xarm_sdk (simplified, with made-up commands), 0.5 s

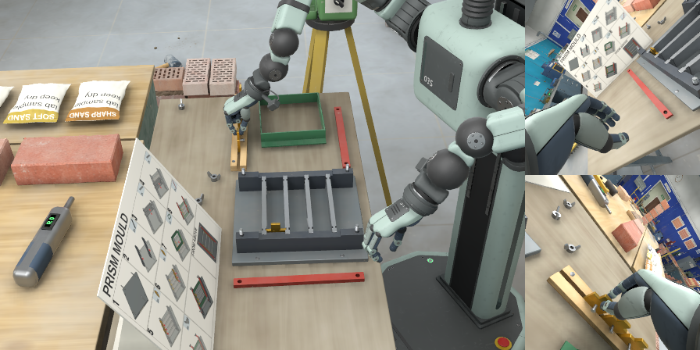R 529 -266 61, -1 -2 -100, 92 -40 0, 0, tips 13 34 104, 13 47 106, 6 37 56, -8 34 50. L 467 330 148, 1 0 -100, -98 19 -1, 22, tips 13 -22 105, 17 -57 105, 3 -56 105, -11 -57 102. Base. Camera 996 1094 1065, -28 -73 -63, -92 40 -5
right.set_servo_cartesian([528.7, -265.6, 61.4, -179.9, 1.0, 66.3])
right.set_gripper_position(0)
right.move_thumb(12.5, 33.9, 104.5)
right.move_index(13.4, 47.5, 105.6)
right.move_middle(5.6, 36.7, 55.6)
right.move_ring(-8.4, 33.6, 50.1)
left.set_servo_cartesian([467.0, 329.6, 148.4, -179.5, 0.0, -100.8])
left.set_gripper_position(229)
left.move_thumb(12.6, -22.3, 104.6)
left.move_index(17.4, -56.8, 105.4)
left.move_middle(3.4, -56.4, 105.4)
left.move_ring(-10.8, -57.2, 102.2)
base.move(0.0, 0.0, 0.0)

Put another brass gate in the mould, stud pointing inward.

right.set_servo_cartesian([528.8, -239.6, 137.8, -180.3, 1.1, 72.6])
right.move_thumb(13.5, 45.2, 100.5)
right.move_index(15.4, 35.6, 100.7)
right.move_middle(5.6, 37.7, 52.3)
right.move_ring(-8.4, 35.0, 47.7)
left.set_servo_cartesian([466.2, 329.4, 148.4, -179.5, 0.0, -100.8])
left.set_gripper_position(227)
left.move_thumb(12.4, -22.3, 104.6)
left.move_middle(3.2, -56.0, 105.4)
left.move_ring(-10.8, -57.1, 102.2)
